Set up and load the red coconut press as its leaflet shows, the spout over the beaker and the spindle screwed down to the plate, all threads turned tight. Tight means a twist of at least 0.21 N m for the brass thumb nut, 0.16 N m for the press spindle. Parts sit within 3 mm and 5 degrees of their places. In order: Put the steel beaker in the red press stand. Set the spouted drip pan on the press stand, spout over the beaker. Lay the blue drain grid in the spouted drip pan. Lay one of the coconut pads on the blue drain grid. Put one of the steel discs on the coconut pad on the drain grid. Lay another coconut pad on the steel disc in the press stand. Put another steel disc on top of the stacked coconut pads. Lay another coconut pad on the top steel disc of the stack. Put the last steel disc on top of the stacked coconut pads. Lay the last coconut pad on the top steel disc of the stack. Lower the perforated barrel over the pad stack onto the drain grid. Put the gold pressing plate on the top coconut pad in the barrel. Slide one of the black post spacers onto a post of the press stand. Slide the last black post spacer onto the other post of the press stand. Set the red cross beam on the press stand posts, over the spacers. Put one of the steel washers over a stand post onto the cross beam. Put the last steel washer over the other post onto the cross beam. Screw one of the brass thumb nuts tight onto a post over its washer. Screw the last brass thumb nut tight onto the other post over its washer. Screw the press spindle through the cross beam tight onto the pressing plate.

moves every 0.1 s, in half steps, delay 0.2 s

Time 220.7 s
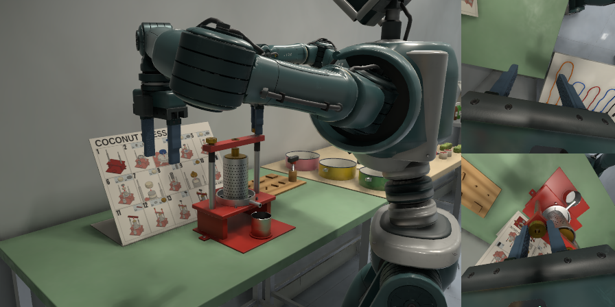C513 R520554540501600499521499402031e574499591 L467547438499600501570501429069e496503368

hold
R500500498500508500500
R500500498500544500500
R500500498500584500500e502486498
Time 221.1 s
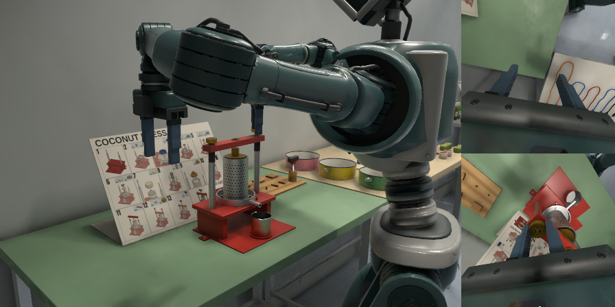C513 R519554540500600499520499402027e574499591 L467547438499600501570501429069e496503368

R500500498500604500500
R500500498500608500500
R500500498500608500500e502486496
R500500496500608500500
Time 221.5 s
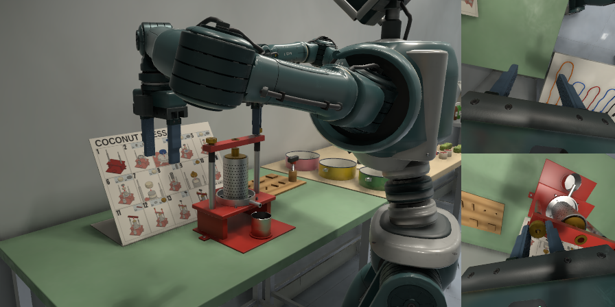C513 R519554540500600499471499404027e575497591 L467547438499600501570501429069e496502368

R500500496500606500500
R500500496500608500500e502484496
R500500496500606500500
R498500496500608500500
